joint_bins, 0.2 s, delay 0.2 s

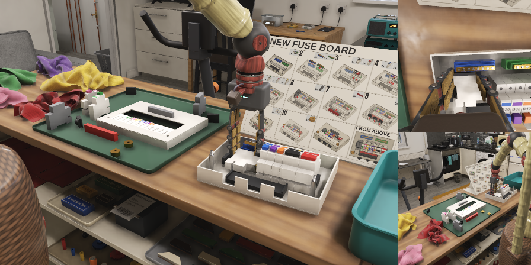R joints 19 32 26 74 0 47 -41, 665 -216 34, 0 0 -100, 37 -93 0, 48. Torso joints 244. Base. Camera 24 -811 480, 58 70 -42, 77 -63 0

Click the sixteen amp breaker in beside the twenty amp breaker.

128 123 126 130 128 132 128 71 128 128 128 128
